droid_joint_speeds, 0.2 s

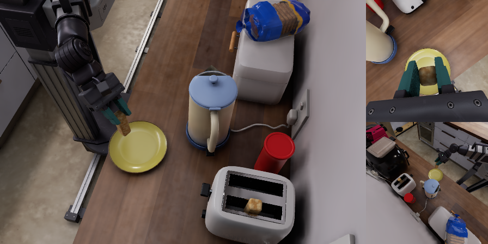R joints 66 28 29 29 -55 -44, 347 -480 217, 60 -35 -72, -51 -86 0, 28. Torso joints 779. Base. Camera 593 -875 878, -10 52 -85, 98 19 0

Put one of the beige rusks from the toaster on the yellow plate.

[0.00, 0.000, 0.000, 0.01, 0.00, 0.00, 0.74, -0.099, 0.000, 0.000, 0.00]
